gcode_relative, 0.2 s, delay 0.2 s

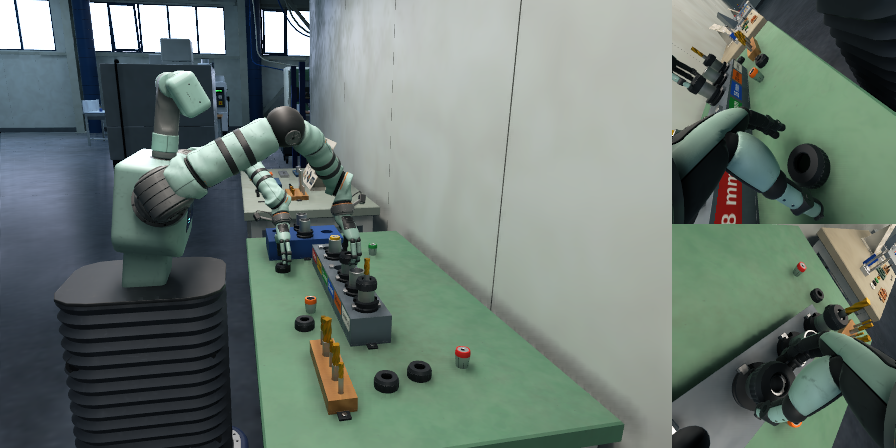R 529 -84 143, -5 25 -97, 16 -95 -26, 48, tips 13 8 105, 21 69 105, 5 69 105. L 370 208 46, 0 0 -100, -16 99 0, 81, tips 12 10 103, 20 -89 104, 6 -89 106. Camera 239 -1313 576, 19 95 -26, 98 -20 1

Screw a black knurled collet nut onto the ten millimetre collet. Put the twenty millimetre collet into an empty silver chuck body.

T1 G91 G1 X0.3 Y0.6 Z10.0 A0.3 B0.1 C19.1 S66.0
T1 M100 (thumb) -0.1 -6.7 0.1
T1 M100 (index) -1.0 7.5 0.0
T1 M100 (middle) 0.0 7.5 0.0
